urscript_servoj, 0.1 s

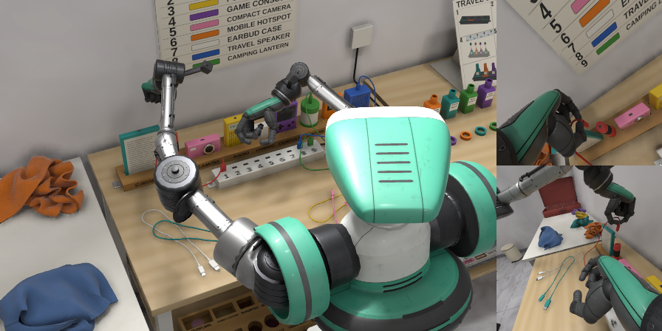R joints 78 8 -40 52 95 -91 -10, 559 40 172, -62 34 -70, 49 87 -1, 10, tips 17 30 107, 18 65 108, 6 44 74, -10 40 66, -22 39 60. L joints 105 25 -81 46 71 -66 23, 754 209 204, 0 0 -100, -100 1 0, 0, tips 17 -37 106, 19 -53 109, 6 -45 63, -10 -43 56, -22 -41 51. Torso joints 200. Base. Camera -653 608 1324, 67 -31 -67, -41 -91 1
servoj([1.3600, 0.1394, -0.6920, 0.9001, 1.6636, -1.5852, -0.1755]) # right
rq_move(229) # right
set_thumb([0.017, 0.030, 0.107]) # right
set_index([0.018, 0.065, 0.108]) # right
set_middle([0.006, 0.044, 0.074]) # right
set_ring([-0.010, 0.040, 0.066]) # right
set_little([-0.022, 0.039, 0.060]) # right
servoj([1.8270, 0.4293, -1.4071, 0.8094, 1.2419, -1.1560, 0.3989]) # left
rq_move(255) # left
set_thumb([0.017, -0.037, 0.106]) # left
set_index([0.019, -0.053, 0.109]) # left
set_middle([0.006, -0.045, 0.063]) # left
set_ring([-0.010, -0.043, 0.056]) # left
set_little([-0.022, -0.041, 0.051]) # left
set_torso([0.200])
set_base([0.000, 0.000, 0.0000])

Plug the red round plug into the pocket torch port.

servoj([1.3583, 0.1411, -0.6917, 0.9032, 1.6635, -1.5840, -0.1719]) # right
set_thumb([0.017, 0.029, 0.107]) # right
set_index([0.019, 0.065, 0.108]) # right
set_little([-0.021, 0.039, 0.060]) # right
servoj([1.8268, 0.4300, -1.4073, 0.8107, 1.2415, -1.1559, 0.4000]) # left
set_thumb([0.019, -0.048, 0.100]) # left
set_index([0.021, -0.041, 0.101]) # left
set_middle([0.006, -0.044, 0.063]) # left
set_ring([-0.010, -0.043, 0.055]) # left
set_little([-0.021, -0.041, 0.052]) # left
